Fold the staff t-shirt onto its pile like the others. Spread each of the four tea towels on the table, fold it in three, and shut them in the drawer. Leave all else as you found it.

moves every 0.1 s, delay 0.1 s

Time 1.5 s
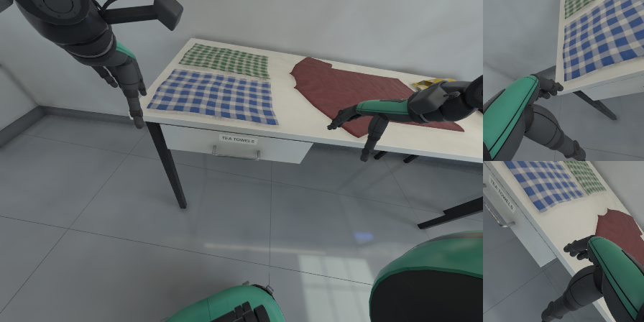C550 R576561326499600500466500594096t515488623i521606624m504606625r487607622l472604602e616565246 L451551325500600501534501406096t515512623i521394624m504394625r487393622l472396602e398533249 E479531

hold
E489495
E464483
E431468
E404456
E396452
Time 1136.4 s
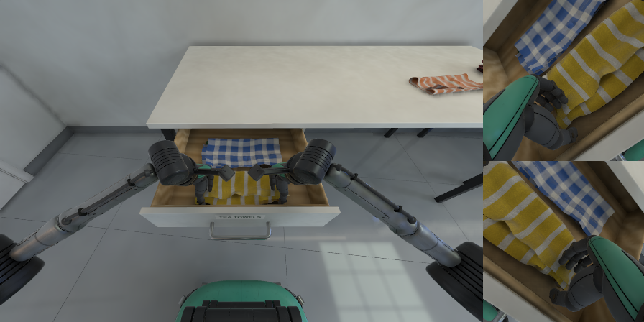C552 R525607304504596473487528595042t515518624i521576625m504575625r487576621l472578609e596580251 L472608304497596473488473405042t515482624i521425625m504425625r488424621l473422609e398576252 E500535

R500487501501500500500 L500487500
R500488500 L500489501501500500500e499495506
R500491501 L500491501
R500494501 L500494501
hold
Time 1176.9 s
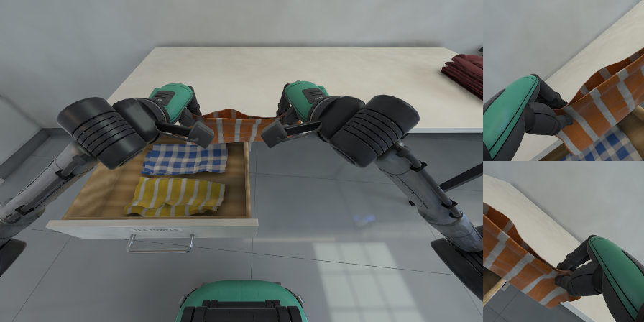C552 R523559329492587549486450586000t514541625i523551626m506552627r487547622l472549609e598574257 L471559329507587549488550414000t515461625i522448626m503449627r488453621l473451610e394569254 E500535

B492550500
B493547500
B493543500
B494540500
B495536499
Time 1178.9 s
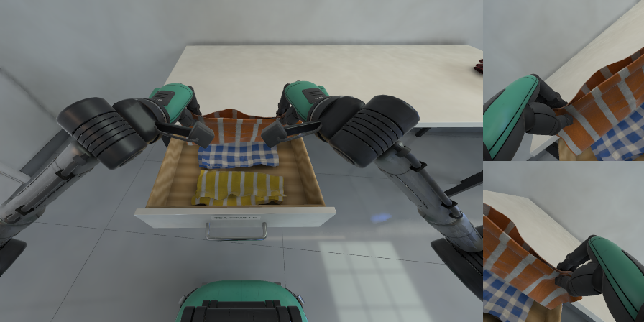C552 R523560329492587549486450586000t514541625i523551626m506552627r487547622l472549609e598575256 L470560329507587549488550414000t515461625i522448626m503449627r488453621l473451610e393570253 E500535

R498520499503500501500 L497520499503499500500
R497526499503500501500 L497526499503499500500
R497530499503500501500 L497530499503499499500
R499532500504501500500 L498532499504499499500
R499532500504501500500 L499532499504499500500
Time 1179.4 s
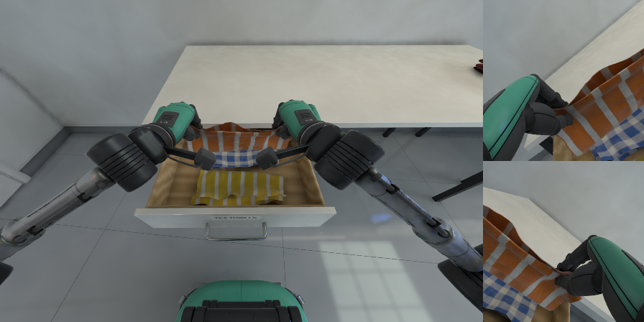C552 R522570329491584553487446583000t514541625i523551626m506552627r487547622l472549609e600578249 L469570329507584553489554416000t515461625i522448626m503449627r488453621l473451610e391572246 E500535

R500532499e505504482 L499532499503500500500
R500531499502500501500 L499531499502500500500
R500528499502500501500 L500529498502500500500e498503488
R500524498502500500500 L500524498
R501517499 L500517499501500500500
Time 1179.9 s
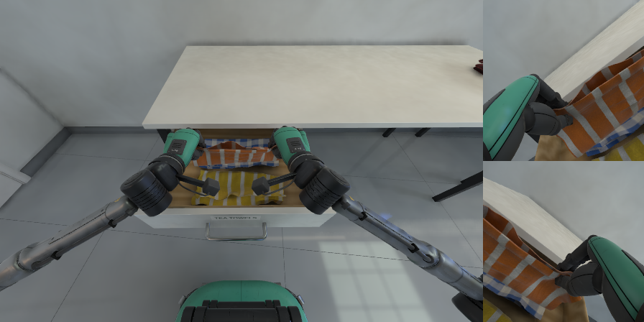C552 R522587329491581557488442580000t514541625i523551626m506552627r487547622l472549609e601582238 L469588328507581558489558419000t515461625i522448626m503449627r488453621l473451610e390576236 E500535

R500511499 L500511500
R500505500 L500505499
hold
hold
hold
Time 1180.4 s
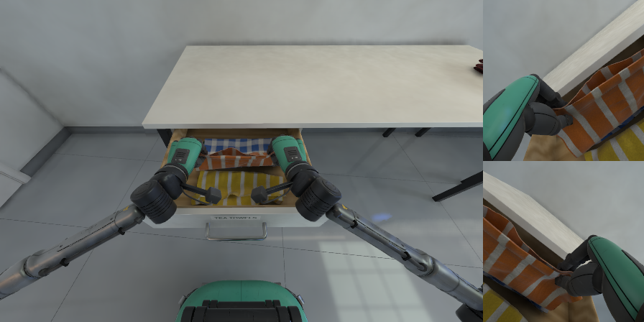C552 R522592329491581558487441580000t514541625i523551626m506552627r487547622l472549609e601582237 L469592328507581558490559420000t515461625i522448626m503449627r488453621l473451610e390576235 E500535

hold
R500501500 L500501500
R500503500 L500503500
R500506499 L500507500
R500509499 L500509499
R500511498499500500500 L500512498499500500500
R500512498 L500512498498500500500
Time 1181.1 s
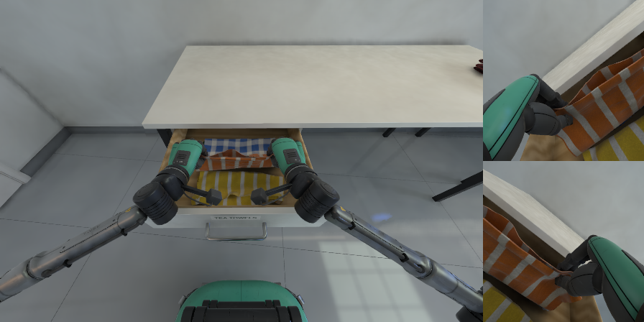C552 R522595329491581558487442580000t514541625i523551626m506552627r487547622l472549609e601583235 L469595328507581558490558420000t515461625i522448626m503449627r488453621l473451610e390577234 E500535

R501513496497500500500 L500512496497500500500
R501513494496500500500 L500512494496500500500
R500511492496500499500 L499512492496500500500
R500510491495500499500 L499511492496500501500
R500510491494500499500 L500510491495500501500
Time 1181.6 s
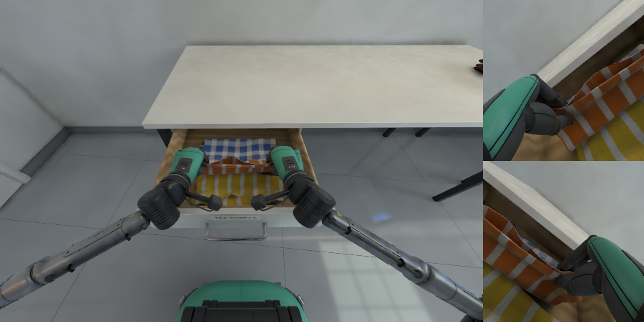C552 R522600326492584554487446583000t514541625i523551626m506552627r487547622l472549609e601583234 L469601326507584554490554417000t515461625i522448626m503449627r488453621l473451610e390578233 E500535

R500510491494500499500e503497501 L500509491494500501500
R500509490494500499500 L500509490494500501500
R501508490494500499500 L500508489494500501500
R500507490495500499500 L500507489494500501500
R500506491495500499500 L500505491495500500500
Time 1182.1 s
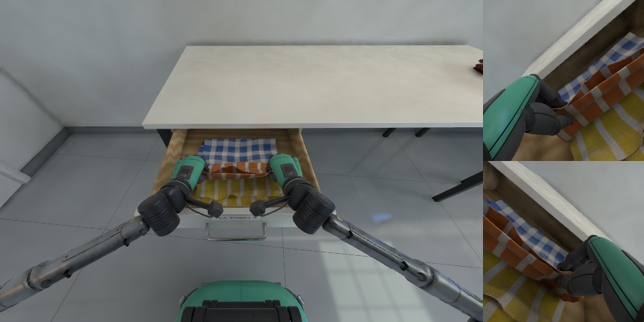C552 R522606321493589544486455588000t514541625i523551626m506552627r487547622l472549609e602583233 L469606320506589545489545411000t515461625i522448626m503449627r488453621l473451610e390577231 E500535

R500504493 L500504494496500500500
R500502496498500500500 L500502496
L500501498
hold
hold
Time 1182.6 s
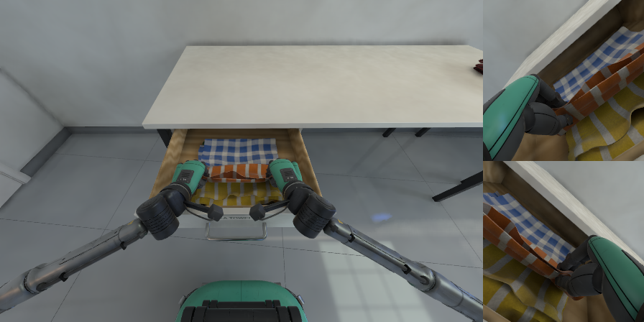C552 R522608318494591540486459590000t514541625i523551626m506552627r487547622l472549609e602583233 L469608317506591540489541409000t515461625i522448626m503449627r488453621l473451610e390577231 E500535

hold
L500499500
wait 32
R501500499499500500500 L500500499499500501500
R501501498498500499500 L500501498498500501500
R500502496496500499500 L500502496496500501500
R500503495495500499500 L500503495494500500500
R500503494493500499500 L500503494493500501500
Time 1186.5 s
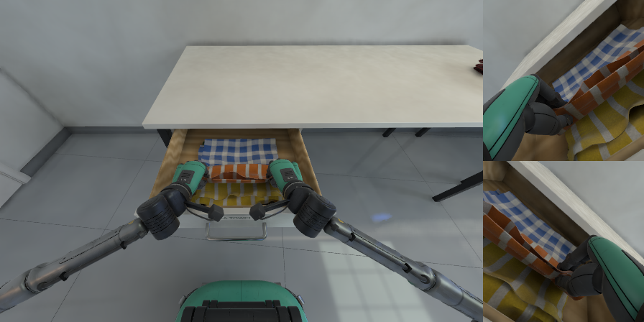C552 R522608317494593537486463592000t514541625i523551626m506552627r487547622l472549609e602582233 L469609316504593537488537408000t515460625i522448626m503449627r488453621l473451610e390577232 E500535

R500503493492500499500 L500503494493500501500e499497507
R500503493492500499500 L500503494492500501500
R500503494492500499500 L499503494492500501500
R500502495492500498500 L500502494492500501500
R500502495492500498500 L500502494492500501500
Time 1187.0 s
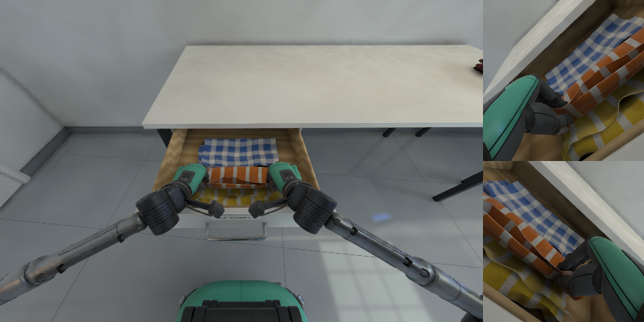C552 R522610314496597526485474595000t514541625i523551626m506552627r487547622l472549609e601583235 L469610313503597526488526404000t516460625i522448626m503451626r488453621l473451610e390576234 E500535

R501502495493500499500 L500501495492500501500
R501501496494500499500 L500501496493500501500
R500500497495500499500 L500500498495500501500
R500500499 L500500499
L500500500499500500500
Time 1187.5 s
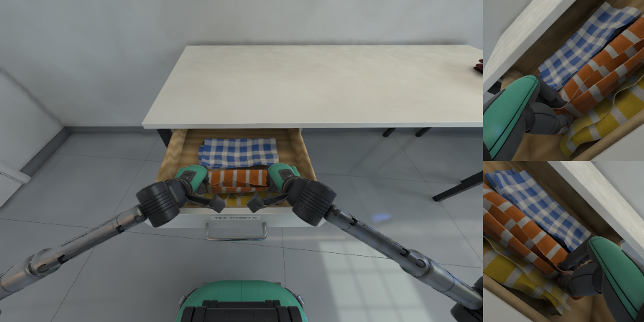C552 R522611311498599513485486598000t514541625i523551626m506552627r487547622l472549609e600583238 L469611310502599513487513402000t516460625i522447626m503451626r488453621l473451610e391577237 E500535

R501500500499500500500
hold
hold
hold
Rt504529486i496484493m499491495r500504501l499504501 Lt503470485i498518492m501506496r499496501l498496500
Rt502506496i498502499m498506499r499514501l498514501 Lt500493495i499500498m501491499r499486502l497488501
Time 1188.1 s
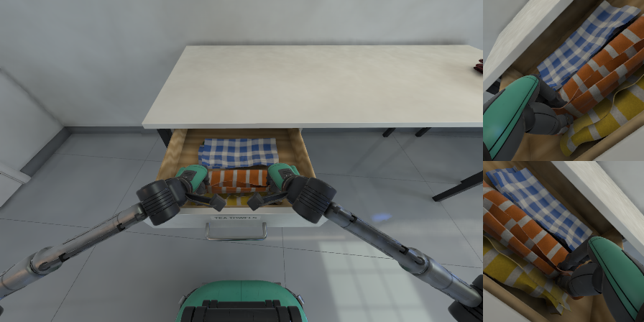C552 R522611311498599512485487598000t514541625i523551626m506552627r487547622l472549609e600583238 L469611310502599513487513402000t516460625i522447626m503451626r488453621l473451610e391577237 E500535

Rt500483500i497519501m499515499r499522501l499521501 Lt500516500i501484500m501478500r499477501l499476500
Rt499477500i495522500m500518499r500519500l500521500 Lt500523500i503481499m501481501r500477499l500480500
Rt500475501i498518499m500513499r502511499l501512499 Lt499525501i501480499m501485500r501485499
Rt500489500i499509499m500509500r501508499l502507499 Lt500511500i500491499m500492500l501493499
Rm500505500l501504499
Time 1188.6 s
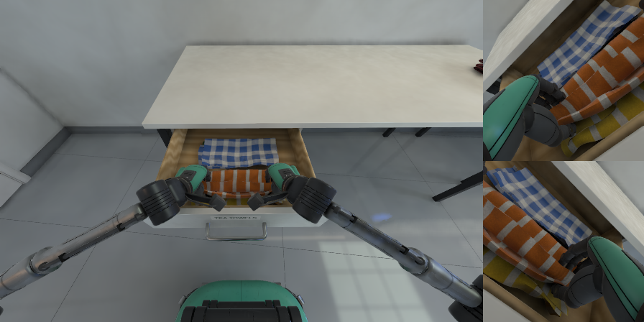C552 R522611311498599512485487598037t515520624i522573626m504570625r487571622l472573610e600583238 L469611310502599513487513402038t515481624i521426625m504429625r487426622l471427610e391577237 E500535

Lt500499500
Rt500501500
hold
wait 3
L500500499499500500500
R500500499498500500500 L500500499498500500500
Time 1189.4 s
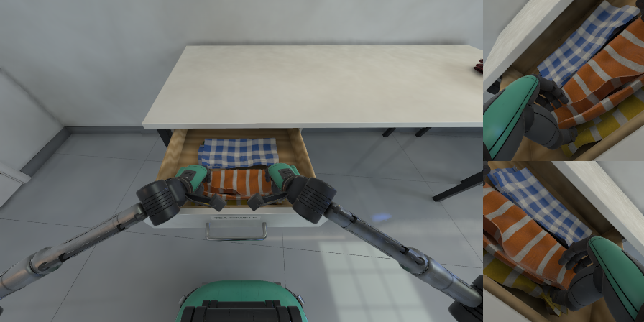C552 R522611311498599512485487598040t515519624i521574626m504574625r487575622l473577609e600583238 L469611310502599513487513402041t515481624i521425625m504425626r487425622l472423609e391577237 E500535

R500500498496500499500 L500499498496500501500
R500499497495500499500 L500499497495500501500
R499499497493500499500 L500500497493500501500
R500500496492500499500 L500500496492500501500
R500500496492500498500 L500499496492500501500
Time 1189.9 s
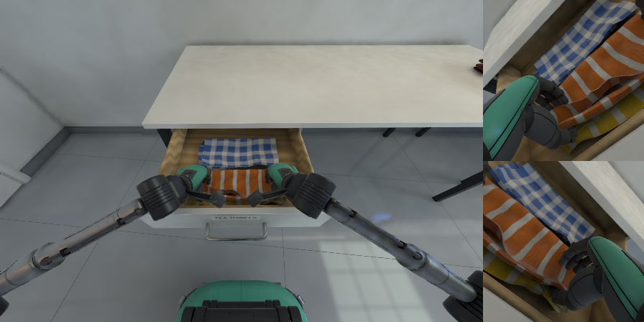C552 R522611310499600504485496599040t515519624i521574626m504574625r487575622l473577609e598584241 L469612309501600504487504401041t515481624i521425625m504425626r487425622l472423609e392577240 E500535

R500499496492500498500 L500499496492500501500
R500499496492500499500 L500499496491500501500
R500499496491500499500e496499510 L500499496491500501500
R500499496491500499500 L500499496492500501500
R500498496492500498500 L500499496492500501500
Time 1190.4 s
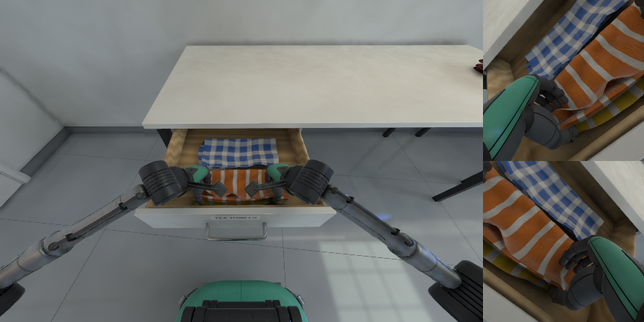C552 R522611307502599489485511598040t515519624i521574626m504574625r487575622l473577609e595584245 L469611306499599489487489401041t515481624i521425625m504425626r487425622l472423609e395578243 E500535

R500499496492500498500 L501499496491500502500
R500499497492500499500 L501498496491500502500
R500498497492500499500 L500498497493500501500
R500498497493500499500 L500498497494500500500
R500498498495500499500 L500499498495500500500
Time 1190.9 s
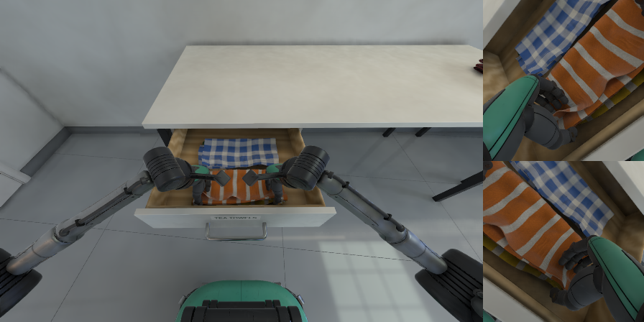C552 R522611305504597476485524596040t515519624i521574626m504574625r487575622l473577609e593584248 L469611304497597476488476404041t515481624i521425625m504425626r487425622l472423609e397579247 E500535

L500499499497500501500
hold
hold
hold
R500497499 L500497499
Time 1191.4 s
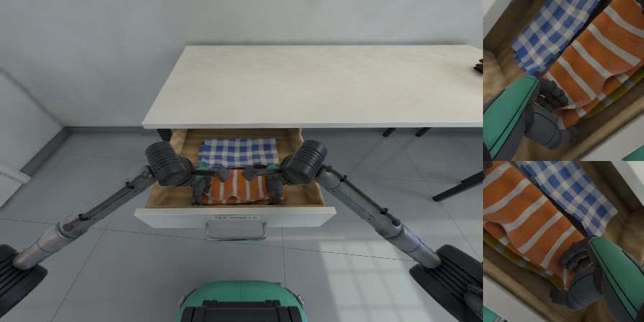C552 R522610304504596472485528595040t515519624i521574626m504574625r487575622l473577609e591584250 L469610303496596472488472405041t515481624i521425625m504425626r487425622l472423609e399579248 E500535

R500494499 L500494499
R500488499 L500488499
R500483499 L500482499
R500477499 L499476500
R501474500501500500500 L499473501501500500500
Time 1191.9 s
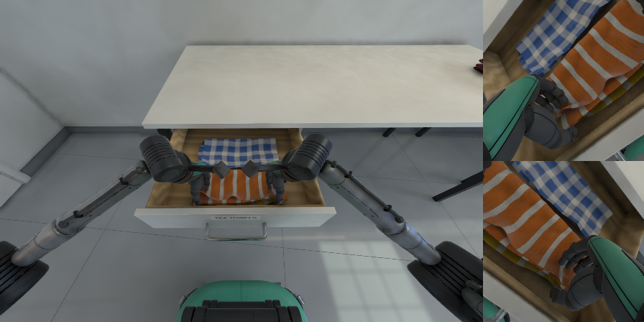C552 R522604303504596472485528595040t515519624i521574626m504574625r487575622l473577609e591583252 L469603303496596472488472405041t515481624i521425625m504425626r487425622l472423609e399578250 E500535

R502473501502500500500e504489514 L497473502502500500500
R503474502502500500500e510483515 L496474502502500499500
R506476503503500500500e513480513 L495476502503500499500
R508477503504501501500e516479509 L493478503504500499500
R510479503504501501500e518479506 L490479503505500500500
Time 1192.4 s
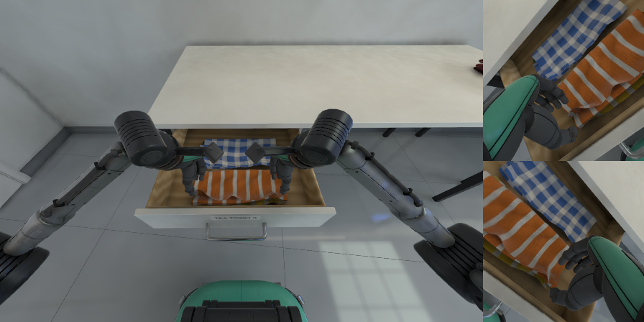C552 R524592305504597476485524596040t515519624i521574626m504574625r487575622l473577609e593578258 L467592304497597476488476404041t515481624i521425625m504425626r487425622l472423609e399576253 E500535

R512479504505500501500e518478504 L488479504505500500500
R514480506505500501500e517482500 L485480505505501500500e487488498
R516481506505500501500 L482480506505501499500
R518481507505500501500 L480481507505500499500
R520482507505500500500 L478483507504500499500
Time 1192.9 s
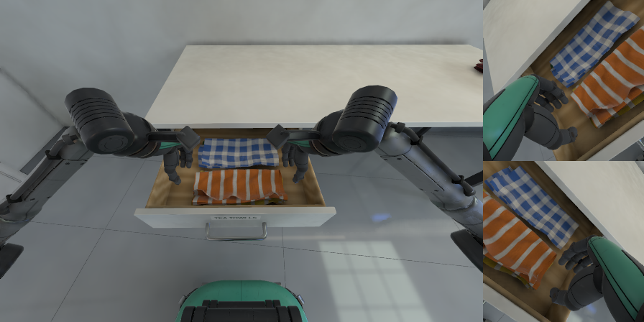C552 R532581308502599486485514598040t515519624i521574626m504574625r487575622l473577609e604567258 L459581307498599486487486402041t515481624i521425625m504425626r487425622l472423609e392569251 E500535

R524484509504501500500 L476484508504500500500
R525485509504501501500 L474485509505500500500
R524487509504501501500 L475487509505500499500
R521489508504500500500 L477489508504500499500
R516493506503500500500 L483493506
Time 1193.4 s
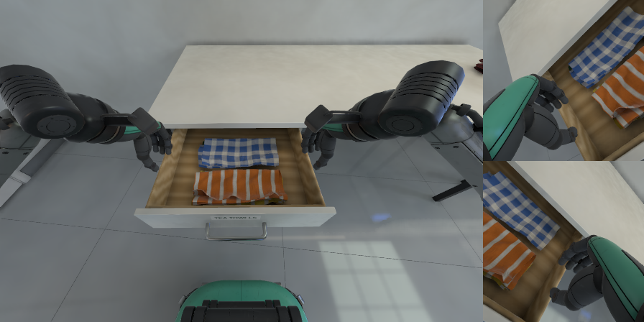C552 R544573313501600493486507599040t515519624i521574626m504574625r487575622l473577609e611561251 L447574312500600494487494401041t515481624i521425625m504425626r487425622l472423609e384564244 E500535

R510496504 L489496504502500500500
R505499502
hold
hold
hold
B496500500
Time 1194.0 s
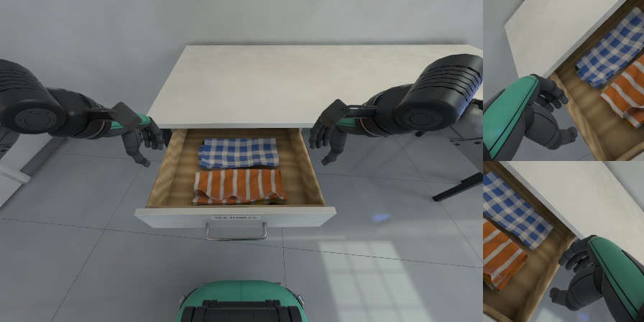C552 R546573314501600495487506599040t515519624i521574626m504574625r487575622l473577609e613560249 L444573313500600495487495401041t515481624i521425625m504425626r487425622l472423609e382562242 E500535

B485500500
B469499501
R500497496501500500500 B454499502
B444499502
B442499502
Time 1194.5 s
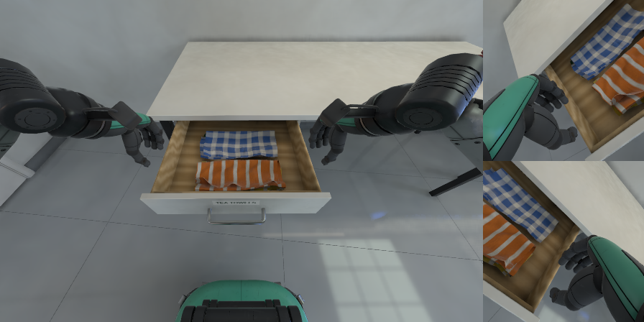C552 R546573314501600494487506599040t515519624i521575626m504574625r487575622l473577609e613560252 L444573313499600495487495401041t515481624i521425625m504425626r487425622l472423609e382562245 E500535

B446499501
B456499501
B470500501
hold
L499502503
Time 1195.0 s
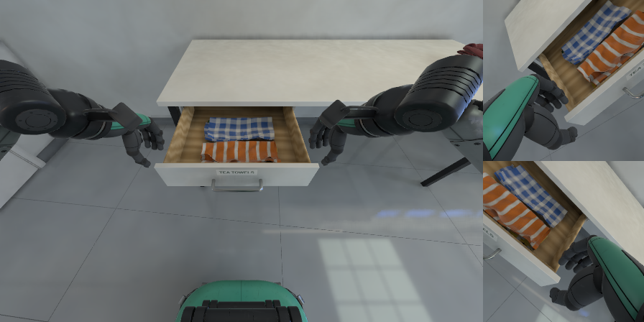C551 R546572315501600496487505599040t515519624i521575626m504574625r487575622l473577609e613560251 L444572313499600496487496401041t515481624i521425625m504425626r487425622l472423609e382563244 E500535

hold
hold
hold
hold
hold
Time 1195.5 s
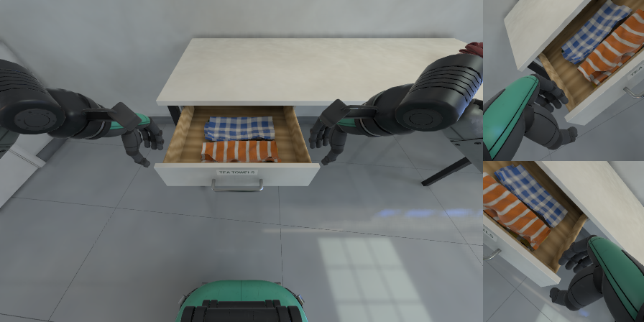C552 R546573314501600495487505599040t515519624i521575626m504574625r487575622l473577609e613560250 L444572313500600496487495401041t515481624i521425625m504425626r487425622l472423609e382562242 E500535

hold
hold
hold
hold
Rt515505501i500510500m500505501r500501500
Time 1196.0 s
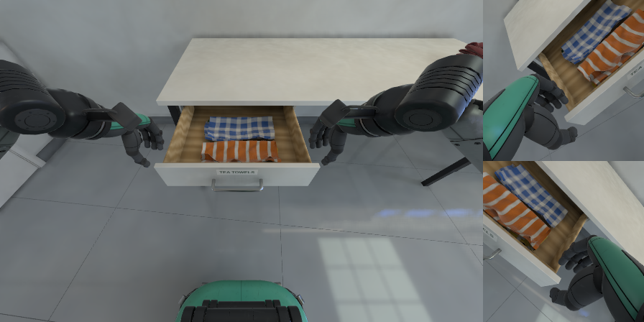C552 R546573314501600495487505599040t515519624i521575626m504574625r487575622l473577609e613560250 L444573313500600495487495401041t515481624i521425625m504425626r487425622l472423609e382562242 E500535

Rt541527493i502532495m500517503r499512501l499504500
Rt551548477i504553484m500552496r498529500l496513498
Rt536562461i505552477m500568480r496556485l491532489
Rt498563455i503533480r497551480l490535482
Rt486541469m500527480r498531483l492529480
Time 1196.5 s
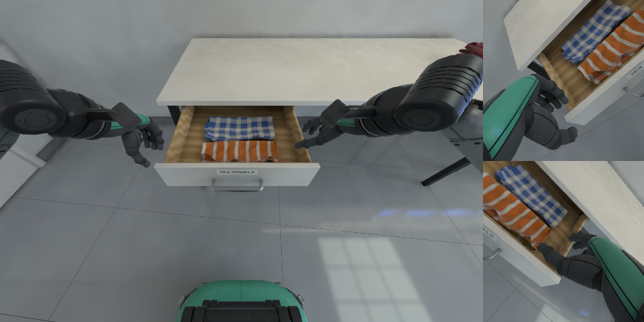C552 R546573314501600495487505599040t571585588i526636605m504643612r484629612l464607600e613560249 L444573313500600495487495401041t515481624i521425625m504425626r487425622l472423609e382562242 E500535

Rt490517486i501505494m500506495r499510492l497511491
Rt498501499i500483511m500493506r500504496l499504496
Rt503488512i497432515m500448523r501478513l501492507
Rt495478521i494406483m501403500r505423511l506457515
Rt482470523i495427451m501405452r507401472l514424494
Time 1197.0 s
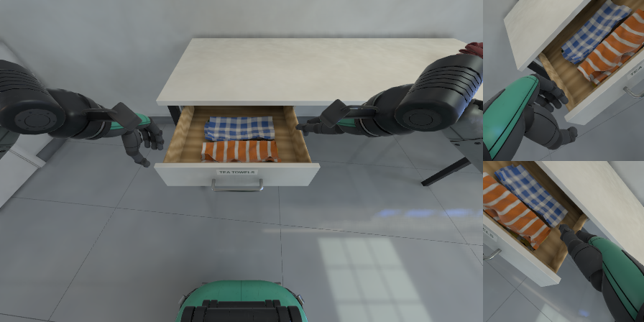C552 R546573314501600495487505599000t559596582i525593619m504617625r484626613l462614594e613560249 L444573313500600495487495401041t515481624i521425625m504425626r487425622l472423609e382562242 E500535

Rt476477514m501444441r505429444l515431461
Rt482484509r503475446l517466454
Rt492493502i500500494
Rt498495502i500501496m500501494l499500489
R500500500t499498500
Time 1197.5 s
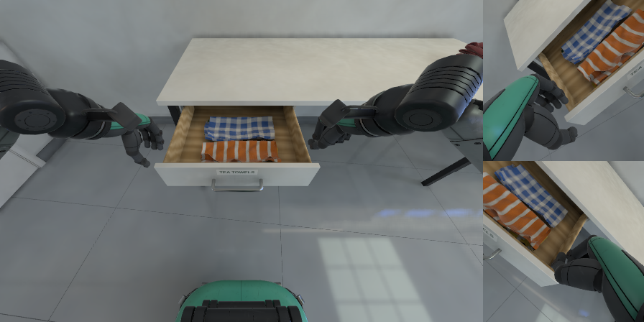C552 R546573314501600495487505599000t535567602i521542566m505539567r491537559l478537558e613560249 L444573313500600495487495401041t515481624i521425625m504425626r487425622l472423609e382562242 E500535

R500503499t499498500l500501497
R499506498
R498513495501501500500
R496519494501502500500
R495524493501502500500
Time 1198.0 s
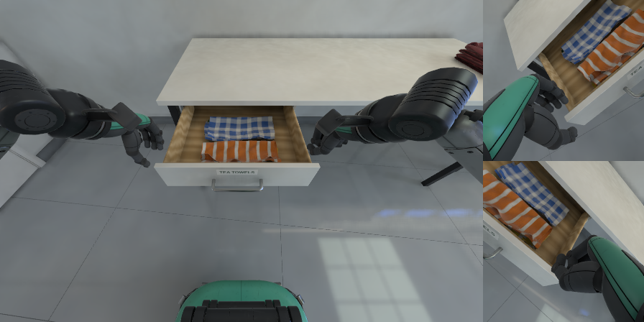C552 R546577313501600496488505599000t535565602i521542564m505540564r491537559l478538555e614561248 L444573313500600495487495401041t515481624i521425625m504425626r487425622l472423609e382562242 E500535

R494527494501502500500
R494529494503502500500
R493530495505502501500
R492531496508502501500
R491532496510502501500
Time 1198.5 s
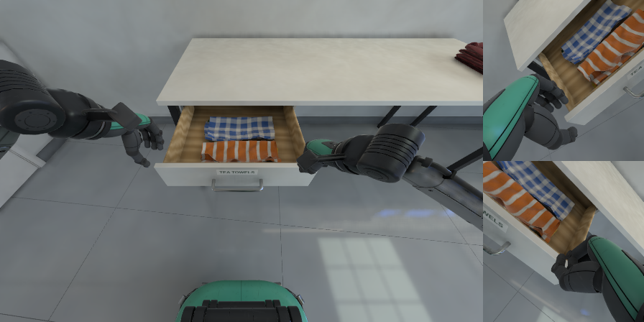C552 R542593311500600502492498600000t534565602i521542564m505540564r491537559l478538555e615565240 L444573313500600495487495401041t515481624i521425625m504425626r487425622l472423609e382562242 E500535

R490531496512502501500
R491529497512501501500
R492524498513500501500
R493519498514500501500
R494514499515500502500
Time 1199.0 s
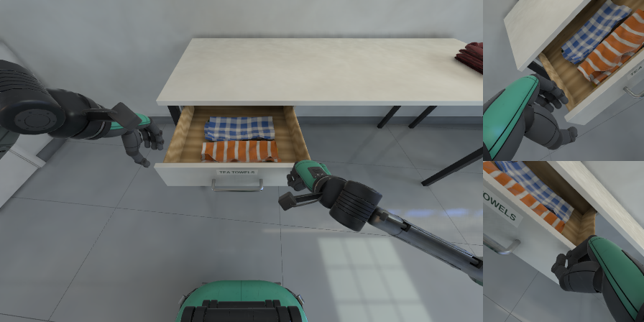C552 R538606310499597524493476597000t534565602i521542564m505540564r491537559l478538555e614569230 L444573313500600495487495401041t515481624i521425625m504425626r487425622l472423609e382562242 E500535

R494512500516499502500
R496510501516499501500
R496509501516499501500
R497507502516498501500
R498505502516498502500e499503488
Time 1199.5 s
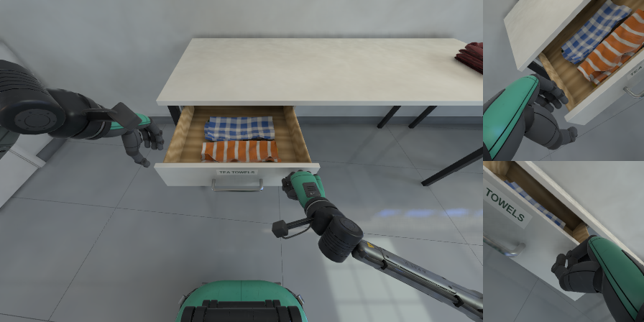C552 R536611311496589546493453588000t534565602i521542564m505540564r491537559l478538555e613572223 L444573313500600495487495401041t515481624i521425625m504425626r487425622l472423609e382562242 E500535

R499504501516498502500e499502489
R499503501516497502500
R499502502516497502500
R499503502516497502500
R500503502514498501500
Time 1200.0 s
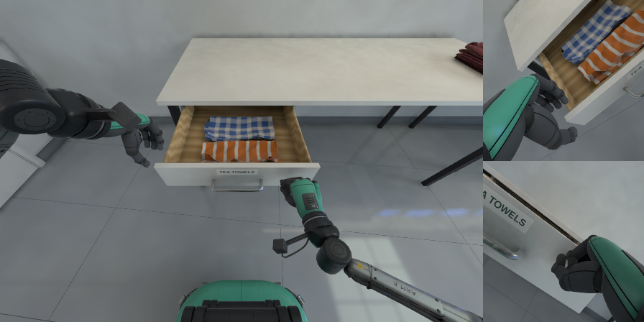C552 R535612312491572568491431572000t534565602i521542564m505540564r491537559l478538555e612574217 L444573313500600495487495401041t515481624i521425625m504425626r487425622l472423609e382562242 E500535

R500502502512498501500
R500500502509498501500
R500500501506498501500
hold
R500499500501500500500
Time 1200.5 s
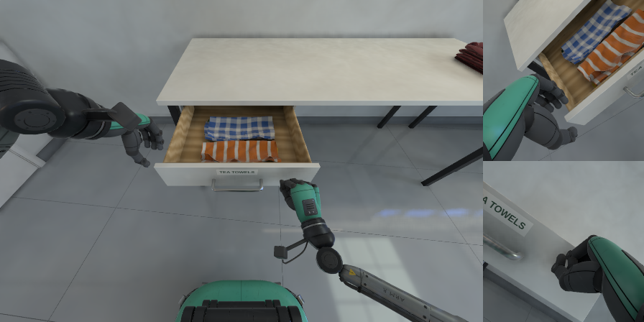C552 R535613313487560579490420559000t534565602i521542564m505540564r491537559l478538555e610576215 L444573313500600495487495401041t515481624i521425625m504425626r487425622l472423609e382562242 E500535

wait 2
R500500501
R500500503
R500500505
R500499507
R500500509
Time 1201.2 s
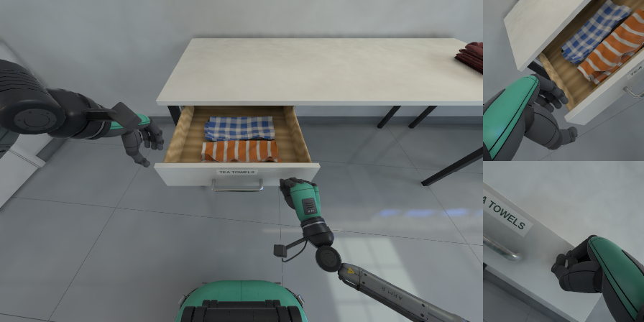C552 R535613315487560579490420559000t534565602i521542564m505540564r491537559l478538555e610576216 L444573313500600495487495401041t515481624i521425625m504425626r487425622l472423609e382562242 E500535

R500500510
R500499511
R500499511
R500500511
R501499512
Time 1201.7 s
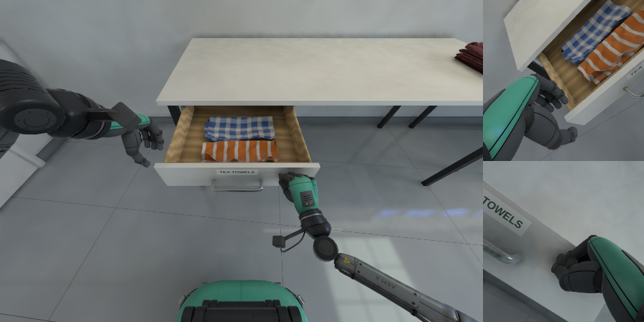C552 R534613319487560579490420559000t534565601i521542564m505540564r491537559l478538555e608578218 L444573313500600495487495401041t515481624i521425625m504425626r487425622l472423609e382562242 E500535

R501498516t500501501
R501499518
R501499518
R501499518t499503501
R501499518
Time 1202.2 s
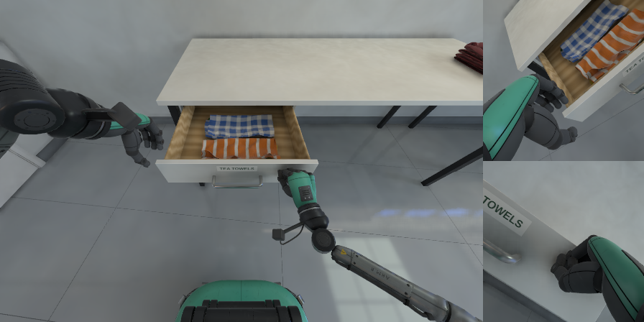C552 R534613325486559579489420559000t535564600i521542564m505540564r491537559l478538555e606580221 L444572313499600495487495401041t515481624i521425625m504425626r487425622l472423609e382562242 E500535

R501499518
R501498516
R501498515t499503502
R501499512
R501499510
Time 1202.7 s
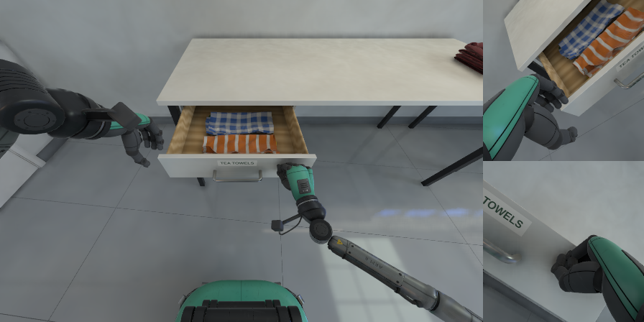C552 R534613329486559579489420558000t534564601i521542564m505540564r491537559l478538555e605581223 L444572313499600495487495401041t515481624i521425625m504425626r487425622l472423609e382562242 E500535

R501499508t500503502
hold
hold
hold
hold
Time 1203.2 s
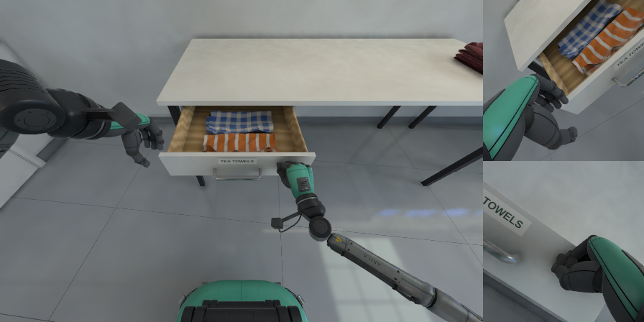C552 R534613331486559579490419558000t535565603i521542564m505540564r491537559l478538555e605582223 L444572313499600495487495401041t515481624i521425625m504425626r487425622l472423609e382562242 E500535

R500499508
R500499510
R500499513
R500500515e496503510
R500500518t499502500e495503512
R500499519
